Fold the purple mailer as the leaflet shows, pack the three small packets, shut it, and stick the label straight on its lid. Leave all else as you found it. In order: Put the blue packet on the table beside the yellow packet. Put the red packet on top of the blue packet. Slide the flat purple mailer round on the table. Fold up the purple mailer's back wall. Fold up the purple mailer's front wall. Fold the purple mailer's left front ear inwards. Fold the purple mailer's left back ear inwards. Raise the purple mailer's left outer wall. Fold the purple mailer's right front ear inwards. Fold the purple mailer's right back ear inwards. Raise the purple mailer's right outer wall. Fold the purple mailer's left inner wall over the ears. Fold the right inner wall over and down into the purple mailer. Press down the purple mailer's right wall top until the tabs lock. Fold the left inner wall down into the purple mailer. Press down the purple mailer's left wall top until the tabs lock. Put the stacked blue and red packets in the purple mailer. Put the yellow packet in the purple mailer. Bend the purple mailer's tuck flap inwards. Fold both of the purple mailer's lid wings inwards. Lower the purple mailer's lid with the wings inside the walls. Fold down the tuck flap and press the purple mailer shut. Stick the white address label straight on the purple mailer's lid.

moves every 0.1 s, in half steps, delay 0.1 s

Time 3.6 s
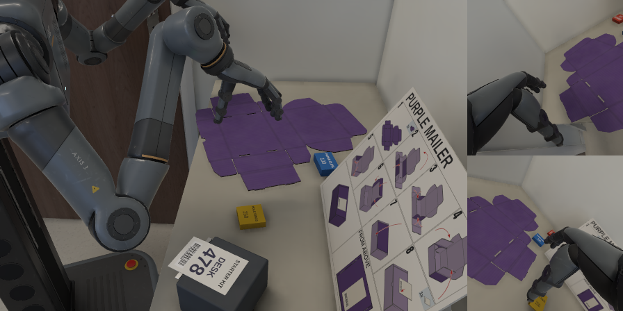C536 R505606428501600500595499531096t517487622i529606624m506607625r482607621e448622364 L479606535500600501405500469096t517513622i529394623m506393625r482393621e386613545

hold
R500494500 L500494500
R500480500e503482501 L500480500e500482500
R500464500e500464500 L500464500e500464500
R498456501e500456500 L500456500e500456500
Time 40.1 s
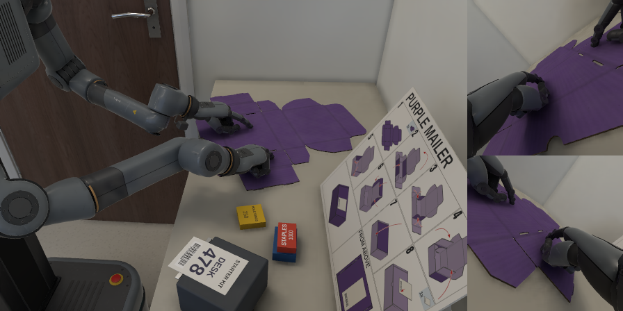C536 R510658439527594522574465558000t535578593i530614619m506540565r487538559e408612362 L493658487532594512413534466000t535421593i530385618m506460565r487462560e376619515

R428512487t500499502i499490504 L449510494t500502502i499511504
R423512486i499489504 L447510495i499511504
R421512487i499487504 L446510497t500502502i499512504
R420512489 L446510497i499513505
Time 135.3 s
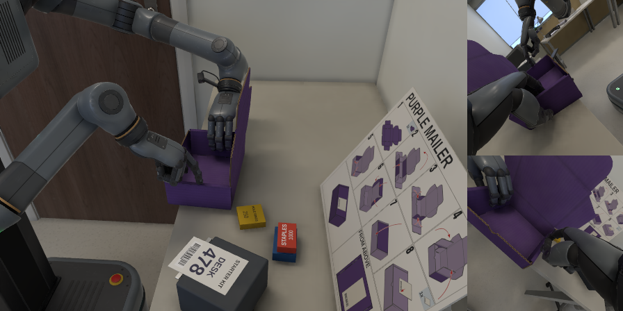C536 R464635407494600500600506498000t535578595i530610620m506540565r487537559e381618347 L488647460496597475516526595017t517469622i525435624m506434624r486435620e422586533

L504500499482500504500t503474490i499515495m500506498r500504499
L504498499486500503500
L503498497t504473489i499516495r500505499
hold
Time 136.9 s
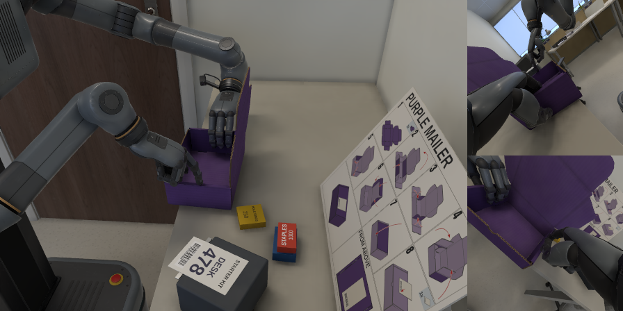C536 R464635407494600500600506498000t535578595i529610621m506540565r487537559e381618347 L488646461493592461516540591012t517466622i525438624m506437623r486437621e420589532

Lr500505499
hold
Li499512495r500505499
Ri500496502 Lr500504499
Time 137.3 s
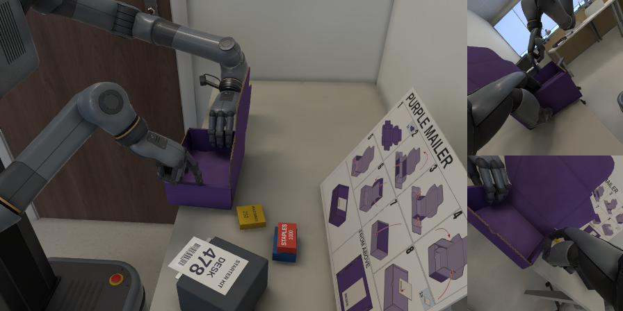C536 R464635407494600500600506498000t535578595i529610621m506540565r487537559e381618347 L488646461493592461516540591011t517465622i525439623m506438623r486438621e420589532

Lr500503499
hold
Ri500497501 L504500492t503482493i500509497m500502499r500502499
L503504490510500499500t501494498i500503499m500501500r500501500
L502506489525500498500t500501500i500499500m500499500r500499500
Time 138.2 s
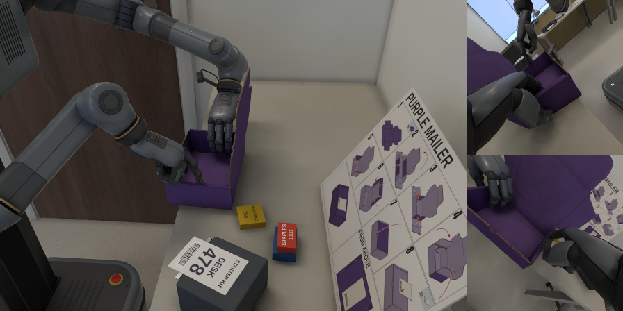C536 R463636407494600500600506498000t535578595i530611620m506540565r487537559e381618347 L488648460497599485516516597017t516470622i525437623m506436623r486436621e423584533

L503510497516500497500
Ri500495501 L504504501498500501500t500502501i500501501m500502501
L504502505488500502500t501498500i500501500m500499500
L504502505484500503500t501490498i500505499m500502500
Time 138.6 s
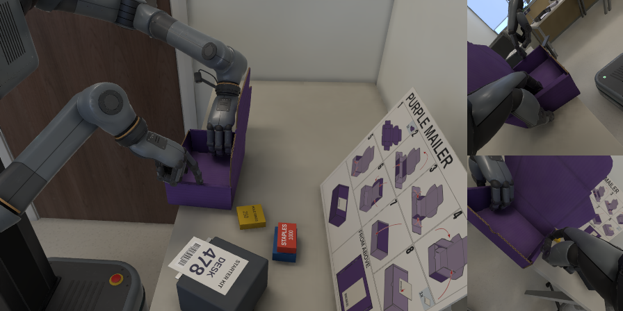C536 R464636407494600500600506499000t535578595i530611620m506540565r487537559e381618347 L487650459498600493517508598020t516473624i525436625m506436624r486439621e425582533

Ri500494502 L504502507482500504500t500497500i500502500
L506502504482500504500t500495499i500502500m500501500
Ri500495502 Lt501487496i499507497m500503498r500503499
Ri500495503 Lt502479493i499512496m500505498r500504499
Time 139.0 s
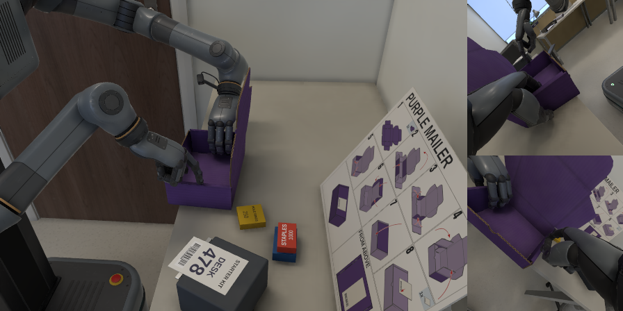C536 R464636407494600500600506499000t535578595i530611620m506540565r487537559e381618347 L488649460496598480517520597016t517469623i525437625m506437625r486438621e423585533

Ri499493503 Lt502481493i499511496
Lt504474489i499514494m500506497r500505498
Lt504472488i499515494m500506497r500505498
Lt504472488i499516494m500507497
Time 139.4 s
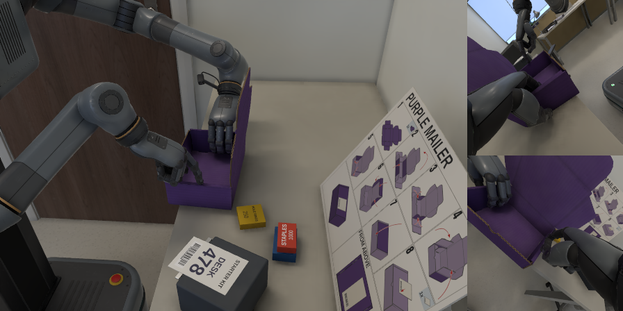C536 R464635407494600500600506498000t535578595i530610620m506540565r487537559e381618347 L488650461496598480516520597009t517466622i525441623m506440623r486440620e423585533

L502500495498500501500
Lt504474489m500505499
L502500493
Lm500505498
hold
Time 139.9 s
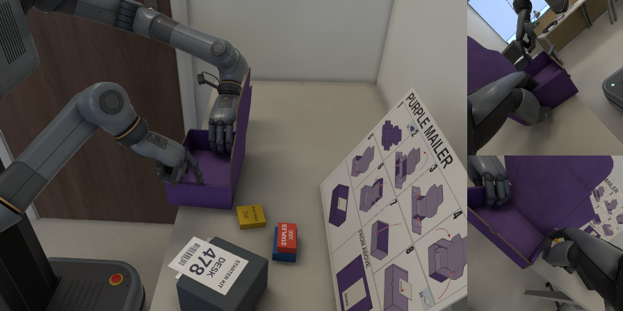C536 R464635407494600500600506498000t535578595i530610621m506540565r487537559e381618347 L488650461496598480516520597004t516463622i524443623m506442623r486441620e422585533

hold
Lt502486495i499507498m500503499r500501500
Lt500499500i500500501m500500501r500500501
Lt500501500i500499500m500499500r500499500
Lt500501500i500498500m500498500r500498500
Lt500500499i500498499m500497499r500497499
Lt500500499i500497500m500496500r500496500
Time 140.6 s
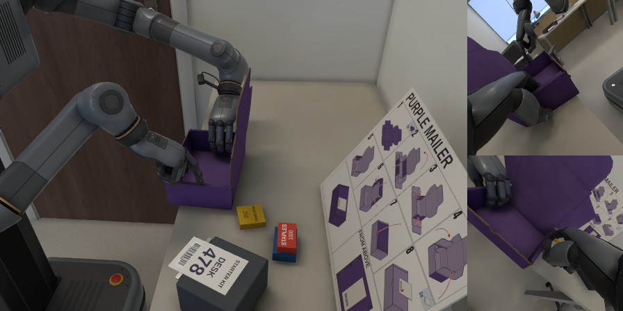C536 R464636407494600500600506498000t535578595i530610620m506540565r487537559e381618347 L488649460496598480516521596010t516468623i525442623m506441623r486440620e423585533

L502502499t501507500i501491501m500492501r499492500
Lt501508500i501491501m500492501r499492501
Ri499493503 Lt501508501m500494501
Lt500504501i500496501m500497501
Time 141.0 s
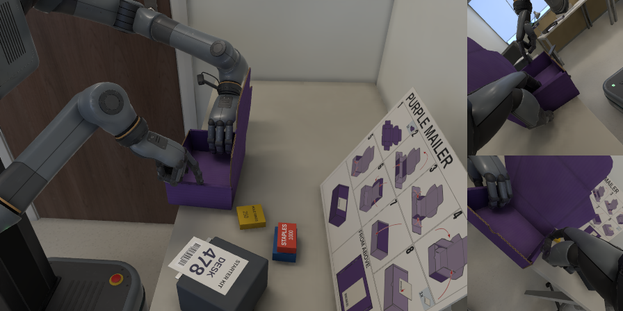C536 R464636407494600500600506498000t535578595i530611620m506540565r487537559e381618347 L488649460496598480517521596023t517473623i525434624m506434624r486433620e423585533

Lt500501501m500498501
Lr500499500
L504486501
Ri500494502 L504458499
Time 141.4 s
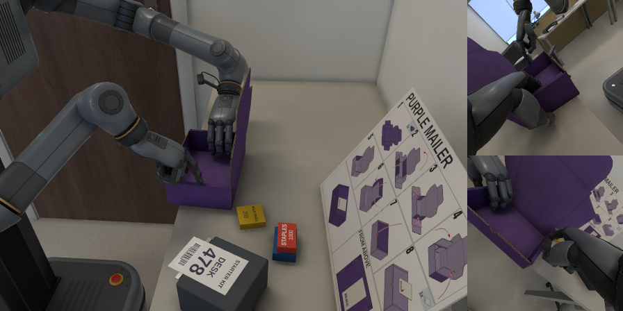C536 R464635407494600500600506498000t535578595i530611621m506540565r487537559e381618347 L487649460496598480517521596030t517477624i526430625m506430625r485430621e423585533

L504436499
L504428501e501464521
Ri500494502 L498444507503486503500
L489474518508460506500
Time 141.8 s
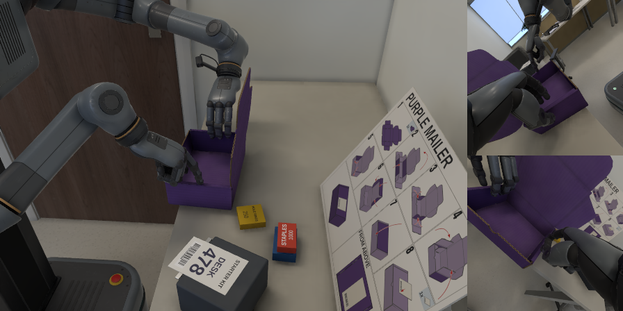C536 R464636407494600500600506498000t535578595i530611621m506540565r487537559e381618347 L488635460497598480515520597030t517477624i526430625m506430625r485430621e423580536

Ri499493502 L481492525511444507500
L477494527511440509500
L479494520511438509500
L479494513511438509500
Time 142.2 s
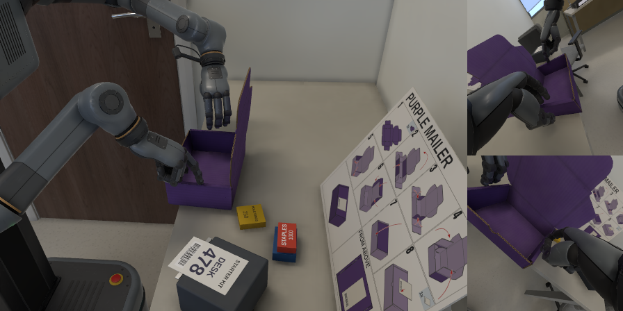C536 R464636407494600500600506498000t535578595i530611620m506540565r487537559e381619347 L483632466498599488473511596030t517477624i526430625m506430625r485430621e413570547

Ri499492502 L480492509512440511500
L480492505512440511500
Ri499492503 L484494501511440509500
Ri499491503 L489494498513438508500
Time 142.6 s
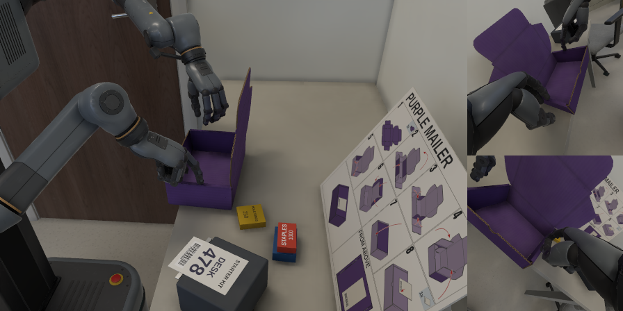C536 R464636407494600500600506498000t535578595i530611620m506540565r487537559e382619347 L478630468495600496432500574030t517477624i526430625m506430625r485430621e405563552

L492492496513438508500
L496492495513438506500
Ri499491503 L498494494510452505500
L501498497505476502500
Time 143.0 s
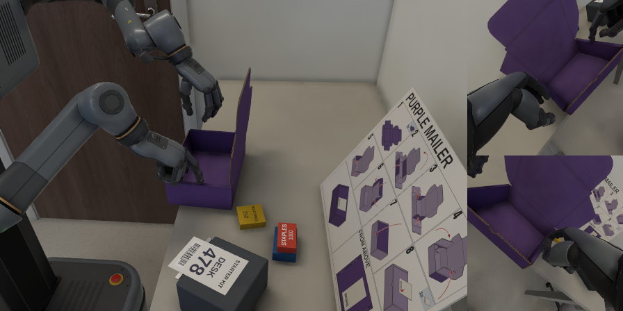C536 R464636407494600500600506498000t535578595i530610620m506540565r487537559e382619347 L475628468491600502407491536030t517477624i526430625m506430625r485430621e405569551

hold
Ri499491504
hold
L504502499t504498500i500496500m500499500
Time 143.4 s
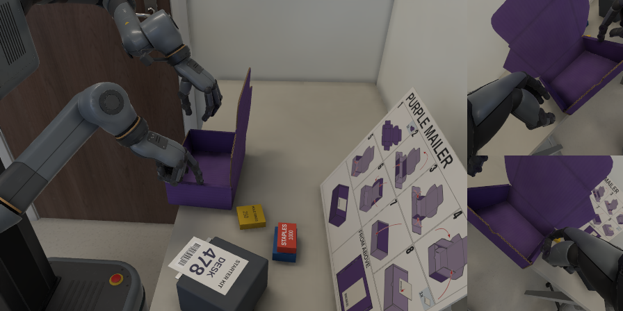C536 R464635407494600500600506498000t535578595i530610621m506540565r487537559e382619347 L475628468491600503405490530030t517477624i526430625m506430625r485430621e406572550

Ri499492503 Lt528486498i502482500m500488503r500495501
Ri499491503 Lt547466486i505455492m500457501r498478502
Lt547448469i506439478m500440492r495448493
Lt522439457i505452476m500439479r494437479
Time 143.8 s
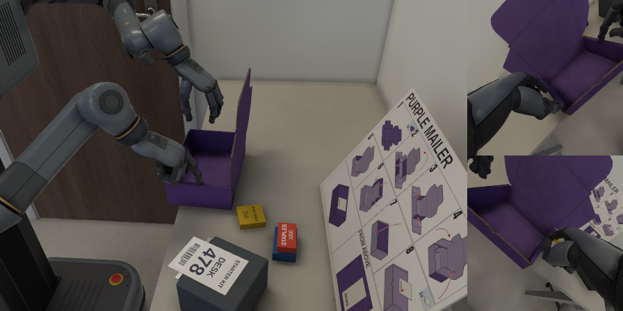C536 R464635407494600500600506498000t535578595i530610621m506540565r487537559e382619347 L475628468491600503405490530040t555457618i529399623m506403629r484416623e406572550

Ri499491502 Lt496451463i503476484r495455479
Li501491492m500483488
Ri499492502 Lt492492495i500498499m500497497
Lt496503506i499506506m500525514r501509507
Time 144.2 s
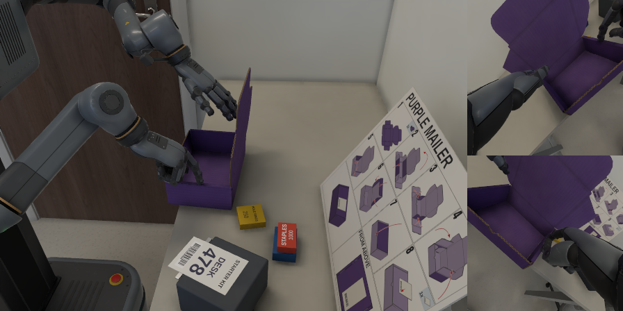C536 R464635407494600500600506498000t535578595i530610620m506540565r487537559e382619347 L475628468491600503405490530026t563400576i533362601m506354608r479361602e406572550

Lt492511513i498517514m500578511r505553519
Lt483516516i498522515m500601473r508594494
Lt476515512i498515509m500576446r507587454
Lt481512506i499511506r503547440
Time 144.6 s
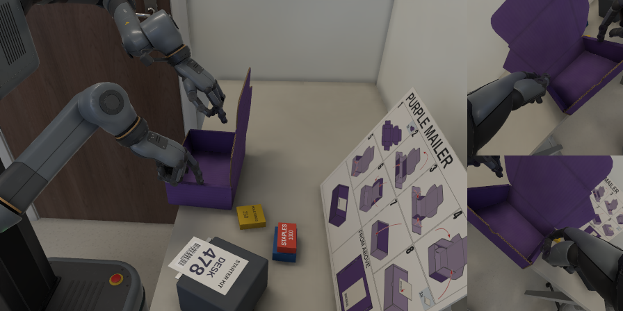C536 R464636407494600500600506498000t535578595i530610620m506540565r487537559e382619347 L475628468490600503405490530000t551413591i531380616m506448605r486437613e406572550

Lt491505501i499508504m500504478r500510460
Lt497505501m500501493
Ri499491503 Lt498503501m500499494r500500496
L503514501
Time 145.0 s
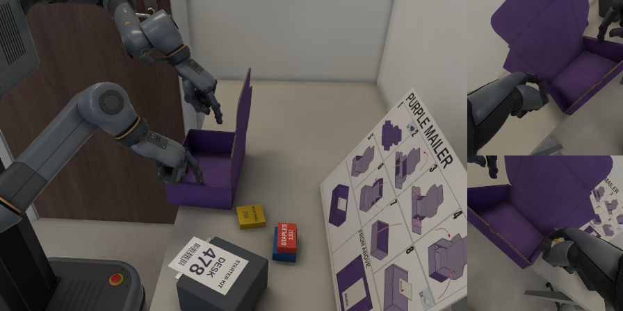C536 R464636407494600500600506498000t535578595i530610620m506540565r487537559e382619347 L475628468491600503405490530000t537421594i530390621m506461569r487463560e406572550

L503536503t499501500
L503544503
L503536501
L504530499
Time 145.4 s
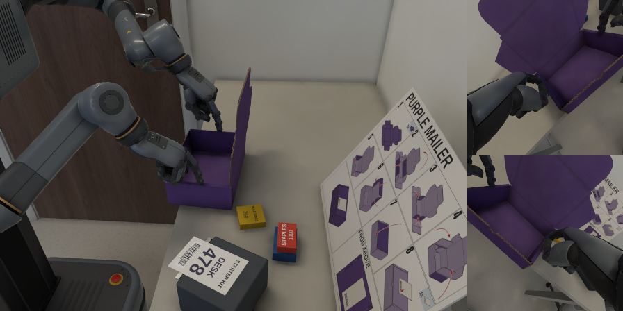C536 R464636407494600500600506498000t535578595i530610620m506540565r487537559e382619347 L475634468491600503405490530000t535423594i530390621m506460565r487463559e405574549

L503534501501500504500
L501538502
Ri499489504 L503536501i500499499
Ri499488504
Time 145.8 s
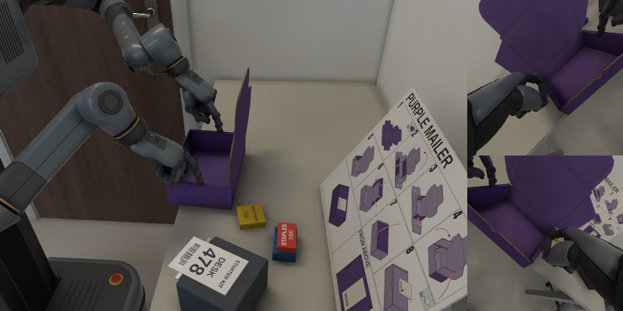C536 R463636407494600500600506498000t535578595i530612620m506540565r487537559e382618347 L475635468495600501405495531000t535423594i529390621m506460565r487463559e404576549

Ri499487504 Li500499500
R501520497 L503532501i500501501
Ri499487504
Ri499486504 Li500499500
hold
